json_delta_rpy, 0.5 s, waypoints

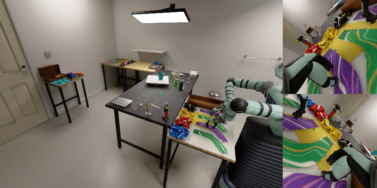R 442 -101 801, 3 1 -100, 100 6 3, 29, tips 12 19 104, 18 60 105, 3 60 105. L 463 102 802, 3 0 -100, -99 12 -3, 29, tips 13 -18 104, 18 -60 105, 4 -60 105. Base. Camera 573 1228 1615, 42 -79 -45, -88 -47 0

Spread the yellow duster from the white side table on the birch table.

{"right": {"position": {"x": 3.0, "y": 0.3, "z": -9.8}, "rotation": {"roll": 0.0, "pitch": -0.1, "yaw": 0.0}}, "left": {"position": {"x": 3.9, "y": 0.3, "z": -10.0}}}
